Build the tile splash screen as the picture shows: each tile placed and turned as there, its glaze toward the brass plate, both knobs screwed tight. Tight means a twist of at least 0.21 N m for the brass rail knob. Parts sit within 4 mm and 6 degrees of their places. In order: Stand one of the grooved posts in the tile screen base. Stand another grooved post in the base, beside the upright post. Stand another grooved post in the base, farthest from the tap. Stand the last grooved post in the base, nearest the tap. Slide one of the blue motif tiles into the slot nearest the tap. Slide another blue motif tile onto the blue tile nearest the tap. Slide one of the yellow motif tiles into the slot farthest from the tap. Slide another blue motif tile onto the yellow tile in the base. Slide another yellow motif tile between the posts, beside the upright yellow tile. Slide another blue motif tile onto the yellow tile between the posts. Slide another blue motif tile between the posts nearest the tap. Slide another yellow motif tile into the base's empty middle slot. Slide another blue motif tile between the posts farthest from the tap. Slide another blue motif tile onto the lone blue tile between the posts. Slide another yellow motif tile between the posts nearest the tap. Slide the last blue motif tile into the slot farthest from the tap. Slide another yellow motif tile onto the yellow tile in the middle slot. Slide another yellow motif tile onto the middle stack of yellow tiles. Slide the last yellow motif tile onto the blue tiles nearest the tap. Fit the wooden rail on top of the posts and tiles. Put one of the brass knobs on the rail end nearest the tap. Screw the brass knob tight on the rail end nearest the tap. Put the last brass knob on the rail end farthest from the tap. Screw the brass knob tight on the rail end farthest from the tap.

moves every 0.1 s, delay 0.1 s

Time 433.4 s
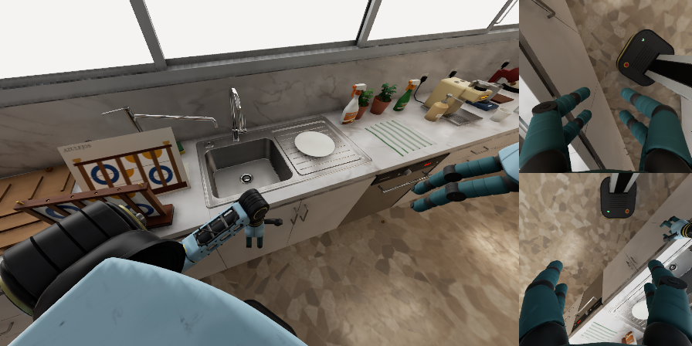C549 R579557278500600500415500553112t519434631i519566631m481566631r481434631e613511210 L499662313500600500497500400040t518528631i519472631m481472631r481528631e440618271 E532549

B556451511
B555452510
B554454510
B552455510
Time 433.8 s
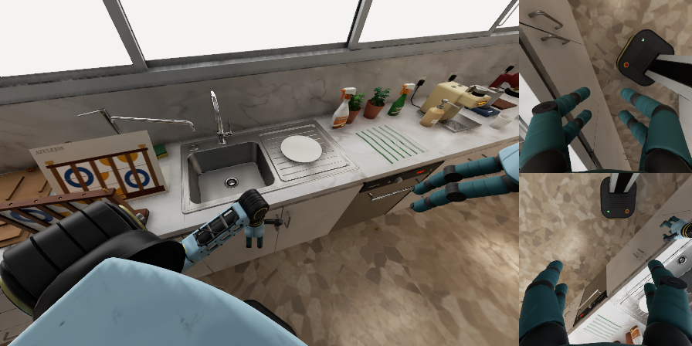C549 R579557278500600500415500553112t519434631i519566631m481566631r481434631e609511208 L498662313500600500497500400040t518528631i519472631m481472631r481528631e436618270 E532549

B550457510
B548458509
B545461509
B542463508
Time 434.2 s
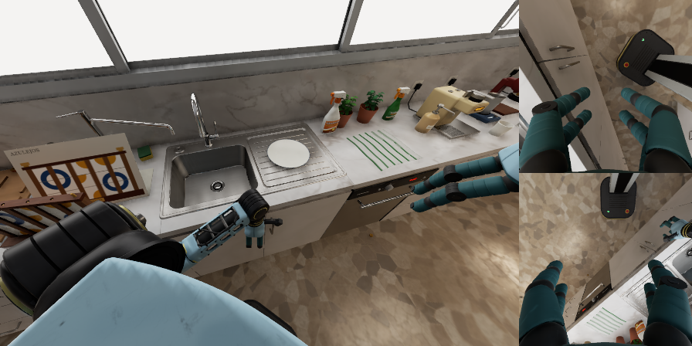C549 R579557278500600500415500553112t519434631i519566631m481566631r481434631e609511208 L498662313500600500497500400040t518528631i519472631m481472631r481528631e436618270 E532549

B540465508
B537467507
B534471507
B531474506
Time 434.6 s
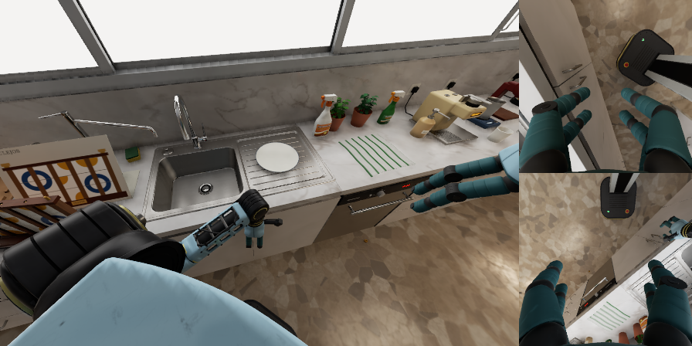C549 R579557278500600500415500553112t519434631i519566631m481566631r481434631e609511208 L498662313500600500497500400040t518528631i519472631m481472631r481528631e436618270 E532549

B528476505
B524478504
B520482504
B517485504
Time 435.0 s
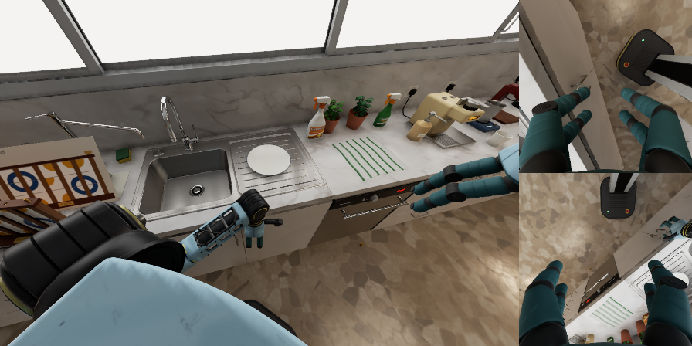C549 R579557278500600500415500553112t519434631i519566631m481566631r481434631e609511208 L498662313500600500497500400040t518528631i519472631m481472631r481528631e436618269 E532549

B514488503
B510491502
B506495501
hold
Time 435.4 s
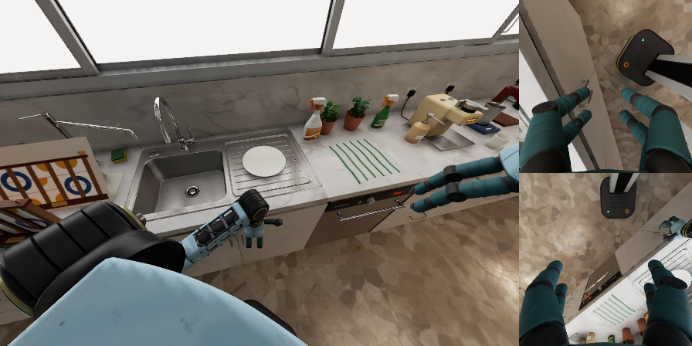C549 R579557278500600500415500553112t519434631i519566631m481566631r481434631e609511208 L498662313500600500497500400040t518528631i519472631m481472631r481528631e436618270 E532549

B502497500
B503494501
B506490502
B509487502
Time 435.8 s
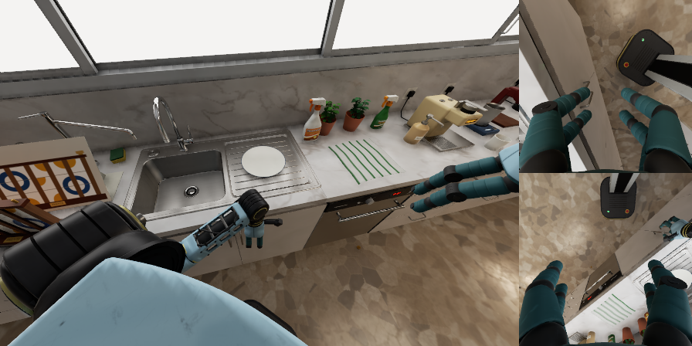C549 R579556278500600500415500553112t519434631i519566631m481566631r481434631e610511208 L499662313500600500497500400040t518528631i519472631m481472631r481528631e438618270 E532549

B512483503
B515478504
B517474504
B520471505
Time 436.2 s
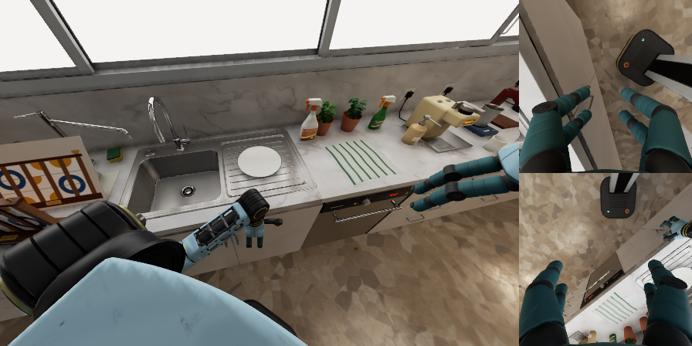C549 R579557278500600500415500553112t519434631i519566631m481566631r481434631e610511209 L499662313500600499497499400040t518528631i519472631m481472631r481528631e437618270 E532549

B522468506
B524464507
B526460507
B529457507
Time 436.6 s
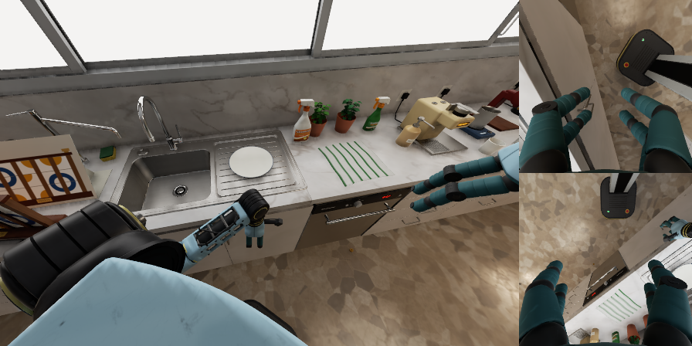C549 R579557278500600500415500553112t519434631i519566631m481566631r481434631e610511209 L499662313500600500497500400040t518528631i519472631m481472631r481528631e437618270 E532549

B531454508
B533451508
B535449509
B537446509
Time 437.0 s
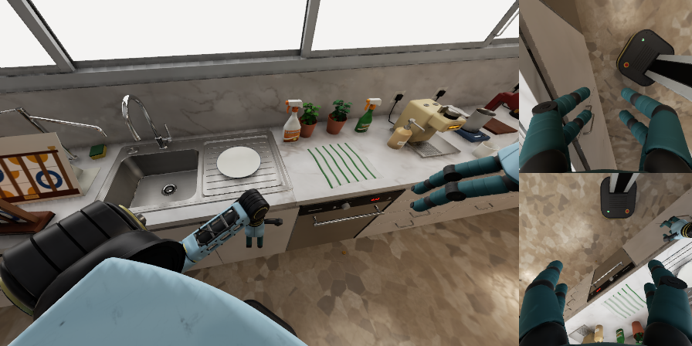C549 R579557278500600500415500553112t519434631i519566631m481566631r481434631e610511209 L499662313500600500497500400040t518528631i519472631m481472631r481528631e437618270 E532549

B538444510
B539442510
B541440511
B542438511
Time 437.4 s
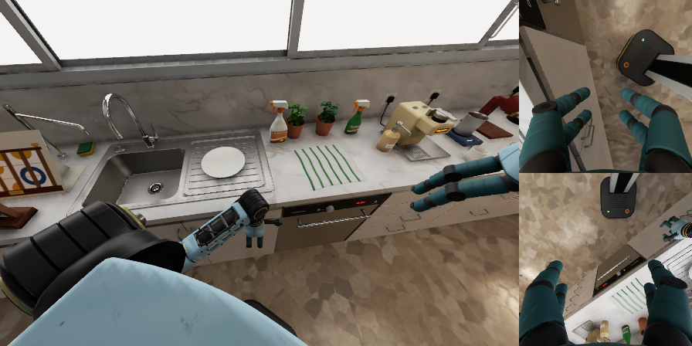C549 R579557278500600500415500553112t519434631i519566631m481566631r481434631e610511209 L499662313500600500497500400040t518528631i519472631m481472631r481528631e437618270 E532549

B543437511
B543436511
B544435511
B545435511
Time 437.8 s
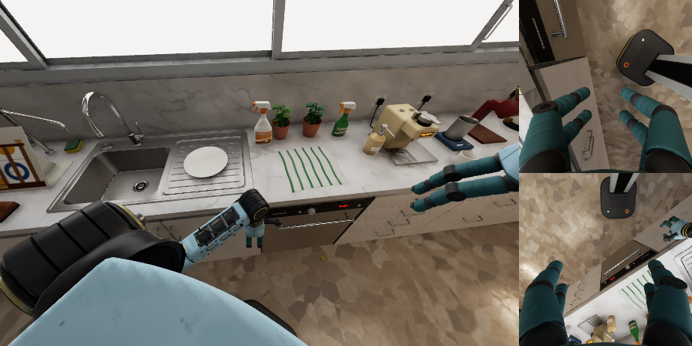C549 R579557278500600500415500553112t519434631i519566631m481566631r481434631e609511209 L499662313500600500497500400040t518528631i519472631m481472631r481528631e437618270 E532549

B545435511
B545434512
B545434512
B544435511
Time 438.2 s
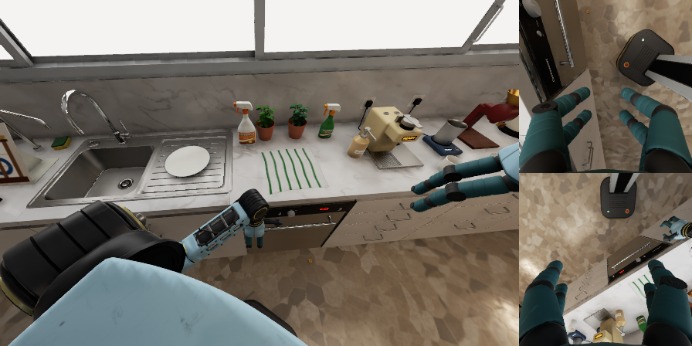C549 R579557278500600500415500553112t519434631i519566631m481566631r481434631e609511209 L499662313500600500497500400040t518528631i519472631m481472631r481528631e437618270 E532549

B544436511
B543436511
B543437511
B541439511
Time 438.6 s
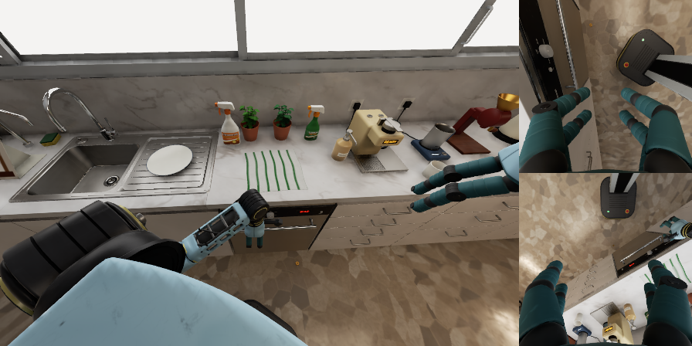C549 R579557278500600500415500553112t519434631i519566631m481566631r481434631e609511209 L499662313500600500497500400040t518528631i519472631m481472631r481528631e436618270 E532549

B541441511
B539442510
B538444509
B536447509
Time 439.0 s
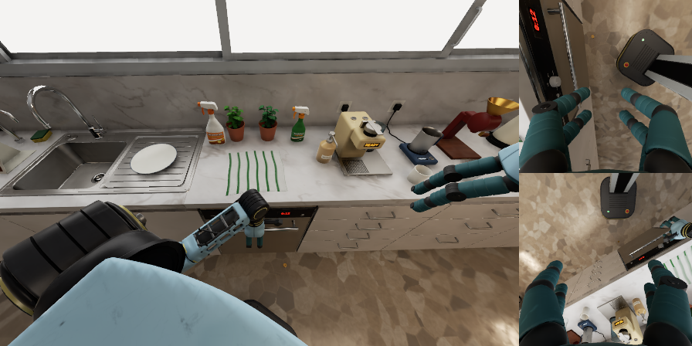C549 R579557278500600500415500553112t519434631i519566631m481566631r481434631e609511209 L498662313500600500497500400040t518528631i519472631m481472631r481528631e436618270 E532549

B534450509
B532452509
B531455508
B529458507
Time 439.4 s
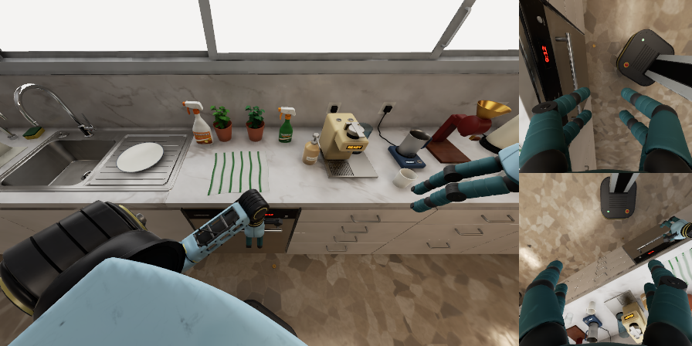C549 R579557278500600500415500553112t519434631i519566631m481566631r481434631e609511208 L498662313500600500497500400040t518528631i519472631m481472631r481528631e436618270 E532549

B526461506
B523464506
B521468506
B519472505
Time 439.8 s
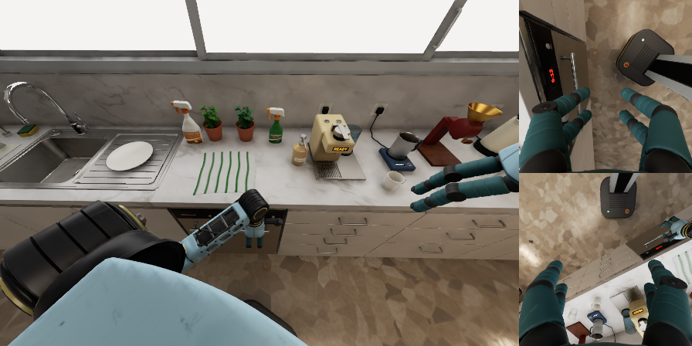C549 R579557278500600500415500553112t519434631i519566631m481566631r481434631e611511208 L498662313500600500497500400040t518528631i519472631m481472631r481528631e438618269 E532549

B517476504
B514480504
B511484503
B508487502
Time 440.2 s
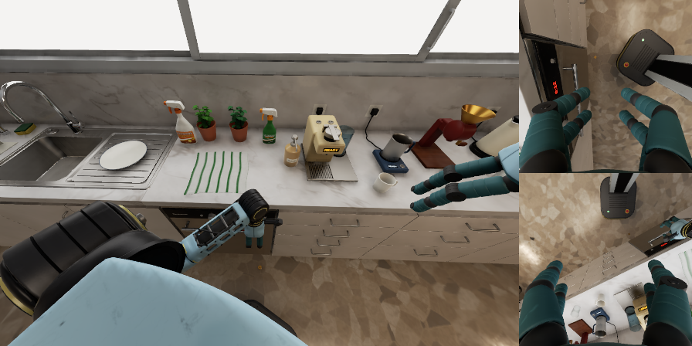C549 R579557278500600500415500553112t519434631i519566631m481566631r481434631e609511209 L498662313500600500497500400040t518528631i519472631m481472631r481528631e436618270 E532549

B506491501
hold
hold
hold
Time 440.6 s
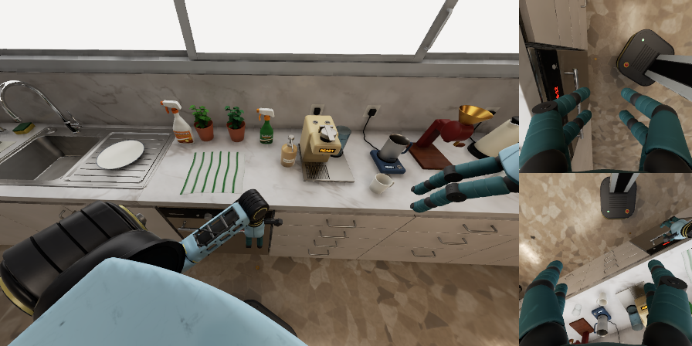C549 R579557278500600500415500553112t519434631i519566631m481566631r481434631e609511208 L498662313500600500497500400040t518528631i519472631m481472631r481528631e436618270 E532549

hold
hold
hold
hold
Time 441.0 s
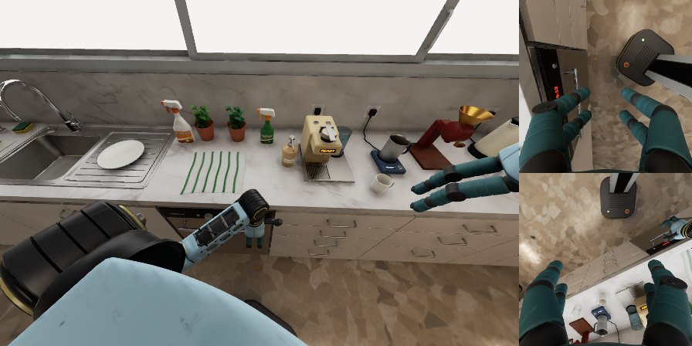C549 R579557278500600500415500553112t519434631i519566631m481566631r481434631e610511208 L499662313500600500497500400040t518528631i519472631m481472631r481528631e437618270 E532549

hold
hold
hold
hold
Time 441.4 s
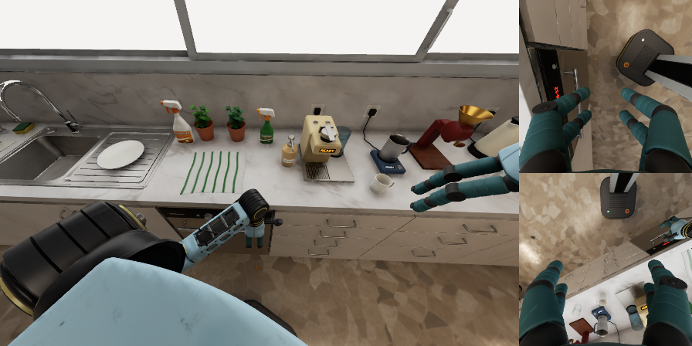C549 R579557278500600500415500553112t519434631i519566631m481566631r481434631e609511208 L499662313500600500497500400040t518528631i519472631m481472631r481528631e436618270 E532549

R499502499 L499502499
R500505499e500505501 L500505499e501505501
R500509499e500510501 L500509499e501510501
R499513499e500515501 L499513499e501515501
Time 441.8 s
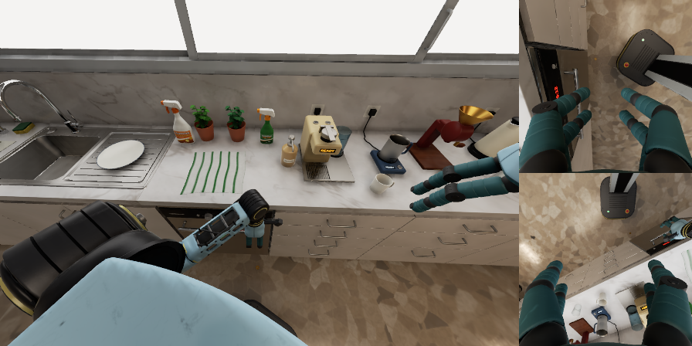C549 R579557278500600500415500553112t519434631i519566631m481566631r481434631e609511208 L499663313500600500497500400040t518528631i519472631m481472631r481528631e437618270 E532549

R499517499e500519501 L499517500e501519501
R498522499e500522501 L499522500e501523501
R499526499e500526500 L499526499e501526500
R499530499e500528500 L499530499e500528500
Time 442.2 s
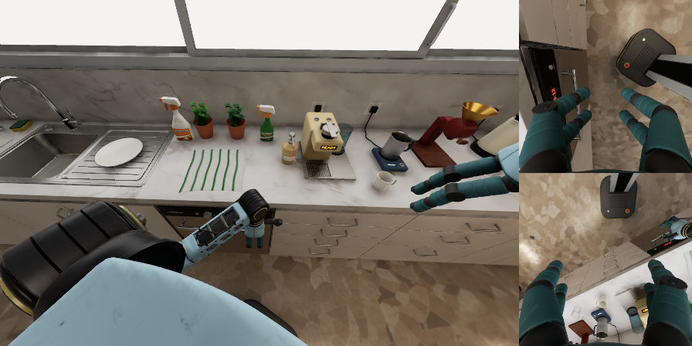C549 R579557278500600500415500553112t519434631i519566631m481566631r481434631e609512209 L499662313500600500497500400040t518528631i519472631m481472631r481528631e437619270 E532549

R499533499e501530500 L499533499e500529500
R499533499e501530500 L500533499e500529500
R499531499e501530500 L500532499e500529500
R499529499e500529500 L500529499e501529500
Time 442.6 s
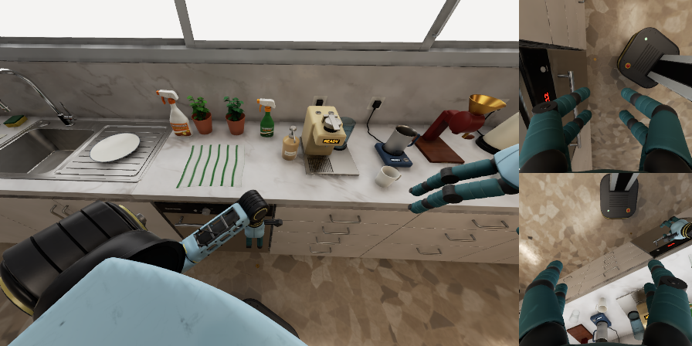C549 R579558278500600500415500553112t519434631i519566631m481566631r481434631e610511209 L499663313500600500497500400040t518528631i519472631m481472631r481528631e436618270 E532549

R499528499e500529500 L499528499e501529500
R499528499e500529500 L499528499e500529500
R499528499e500529501 L499528500e500529501
R499529499e500529501 L499529500e500529501
